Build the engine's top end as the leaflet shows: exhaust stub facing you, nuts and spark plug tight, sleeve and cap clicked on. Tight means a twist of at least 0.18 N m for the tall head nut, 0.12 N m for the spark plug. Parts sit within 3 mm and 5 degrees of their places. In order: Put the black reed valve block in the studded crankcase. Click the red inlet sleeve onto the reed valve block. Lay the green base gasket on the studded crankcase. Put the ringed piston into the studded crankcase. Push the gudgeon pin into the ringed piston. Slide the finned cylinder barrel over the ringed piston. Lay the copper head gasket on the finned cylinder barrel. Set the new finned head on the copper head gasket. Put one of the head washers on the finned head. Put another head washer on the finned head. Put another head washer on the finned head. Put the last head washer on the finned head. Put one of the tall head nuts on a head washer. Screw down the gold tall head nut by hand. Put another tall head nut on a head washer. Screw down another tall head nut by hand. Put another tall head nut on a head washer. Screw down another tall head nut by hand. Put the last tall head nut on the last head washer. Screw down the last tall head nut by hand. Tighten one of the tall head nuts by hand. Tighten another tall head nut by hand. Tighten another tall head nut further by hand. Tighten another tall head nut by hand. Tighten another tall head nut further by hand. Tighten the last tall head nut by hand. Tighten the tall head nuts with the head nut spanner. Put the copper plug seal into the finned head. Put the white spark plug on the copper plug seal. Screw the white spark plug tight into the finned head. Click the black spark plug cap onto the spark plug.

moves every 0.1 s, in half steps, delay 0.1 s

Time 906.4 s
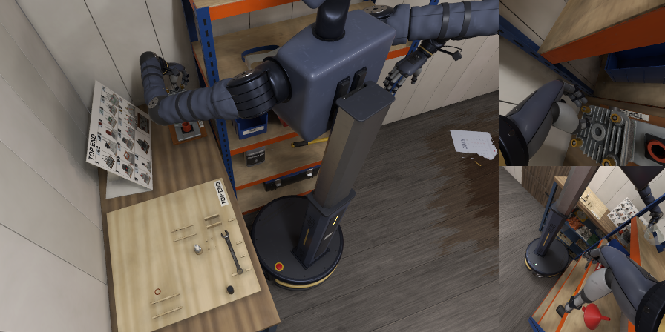C556 R647723491500600500412500452096t515488623i521606624m504606625r487607622l472604602e669623449 L420737517501600500451500413028t515475625i524432625m506432625r490460566l478461560e430678424

Le494490499
Le487480499
L500498500e485474499
Le488472501
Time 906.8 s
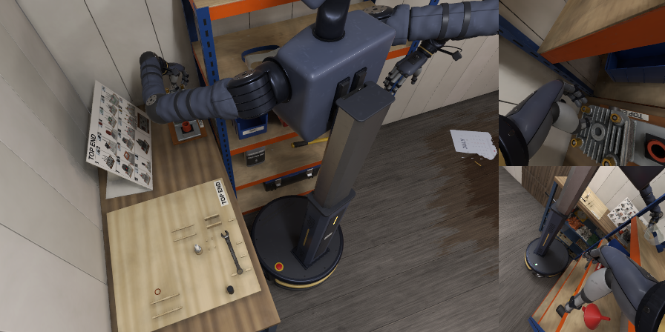C556 R647723491500600500412500452096t515488623i521606624m504606625r487607622l472604602e669623449 L420737517501600500451500413028t515475625i524432625m506432625r490460566l478461560e429676424

Le490474502
hold
hold
hold
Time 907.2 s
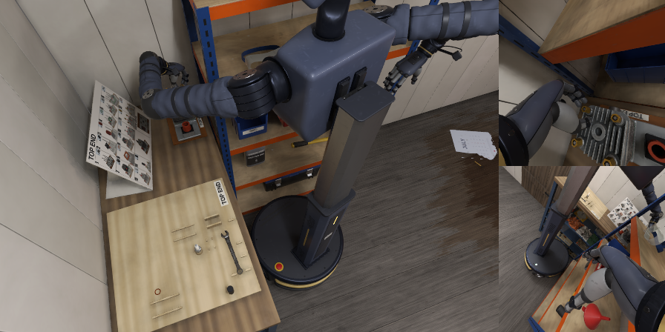C556 R647723491500600500412500452096t515488623i521606624m504606625r487607622l472604602e669623449 L420736517501600500451500413028t515475625i524432625m506432625r490460566l478461560e427672424

L500500498500500502500
L498502499500496502500
L498502499500470502500
L500500500498440500500e481482461
L501498498500430500500
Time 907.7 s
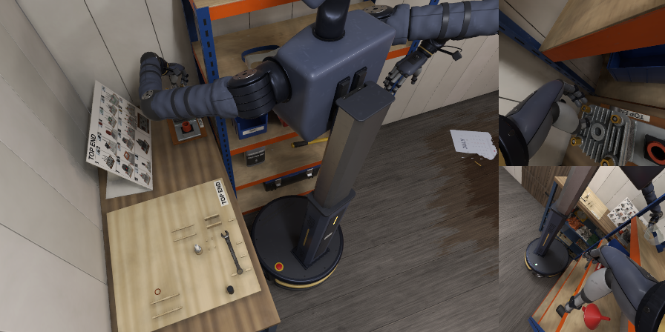C556 R647723491500600500412500452096t515488623i521606624m504606625r487607622l472604602e669623449 L419737517500600500455500411028t515475625i524432625m506432625r490460566l478461560e426671422

L502498500500432500500e493500471
L500498502502448500500
hold
L498500500500494500500
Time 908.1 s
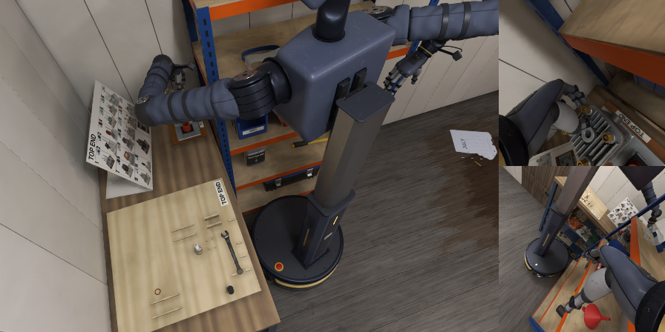C556 R647723491500600500412500452096t515488623i521606624m504606625r487607622l472604602e669623448 L420737517500600499502499400028t515475625i524432625m506432625r490460566l478461560e424670416

hold
L500500500
hold
hold
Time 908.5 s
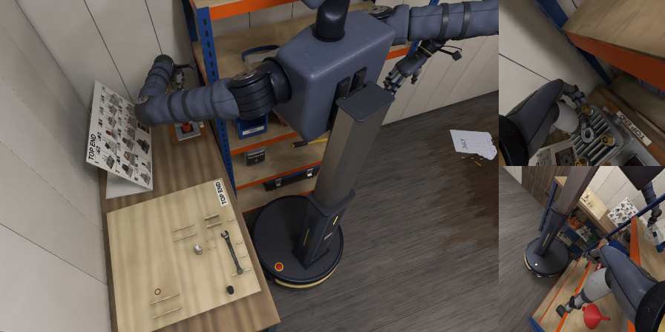C556 R647723491500600500412500452096t515488623i521606624m504606625r487607622l472604602e669623448 L419737517500600500508500400028t515475625i524432625m506432625r490460566l478461560e424670416

hold
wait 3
Lt500494500i500504501m500504501
hold
Lt500494500i500505500m500505500
